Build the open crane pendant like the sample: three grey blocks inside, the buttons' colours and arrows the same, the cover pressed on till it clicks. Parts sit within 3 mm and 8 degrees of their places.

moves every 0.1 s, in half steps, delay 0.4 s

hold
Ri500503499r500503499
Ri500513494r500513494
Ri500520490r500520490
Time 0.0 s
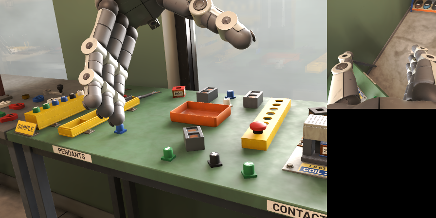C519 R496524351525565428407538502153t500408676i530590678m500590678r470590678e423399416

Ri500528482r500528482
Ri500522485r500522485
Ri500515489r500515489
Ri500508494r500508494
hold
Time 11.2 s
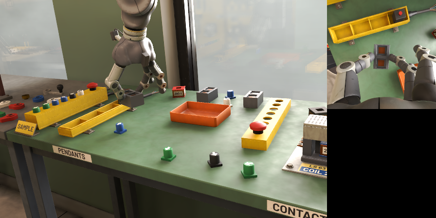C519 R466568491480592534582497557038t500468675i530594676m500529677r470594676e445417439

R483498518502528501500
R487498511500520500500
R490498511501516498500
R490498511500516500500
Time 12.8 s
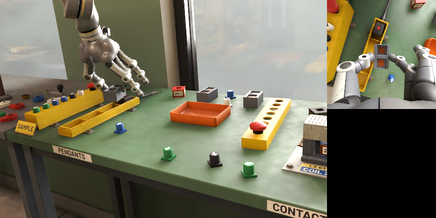C519 R451568507515592536595497468038t500468675i530594676m500529677r470594676e417412455

R490514511
R495512504
R498508504500500500500
Re490506506
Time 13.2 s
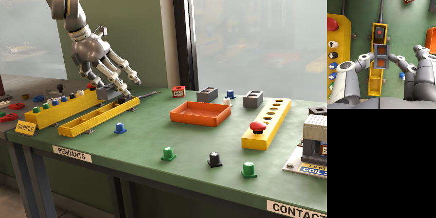C519 R446568513524592531584497445038t500468675i530594676m500529677r470594676e401414462

R498502499
hold
hold
hold
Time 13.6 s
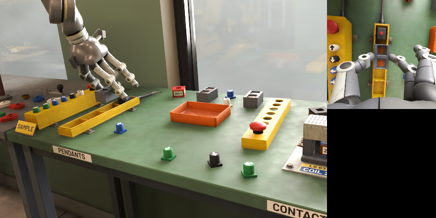C519 R445570514525592530583496444038t500468675i530594676m500529677r470594676e397417464

R498508499494500503500
R500514500489500508500
R504520502492500507500
R504526502494500506500m500469489
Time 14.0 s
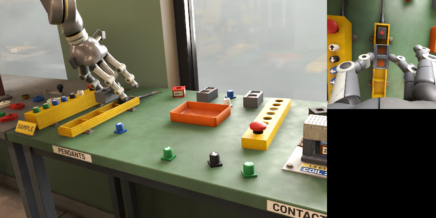C519 R444570514525592530583496444038t500468675i530594676m500529677r470594676e396418465

R498524499
R500516500
R501508503
R503500506
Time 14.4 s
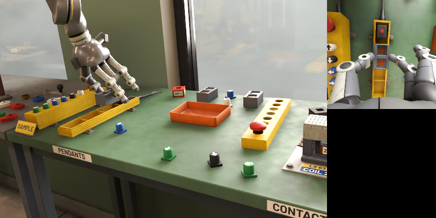C519 R445574514521594525583496444038t500468675i530594676m500529677r470594676e405418464

R503498506
R503502504
R498510499504500497500
R496514495508500493500
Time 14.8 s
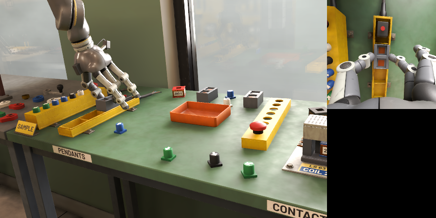C519 R445578515520595524583497444038t500469675i530594676m500529678r470594676e408421466

R495516493511500492500
R496514495508500493500
R497510496505500496500
hold
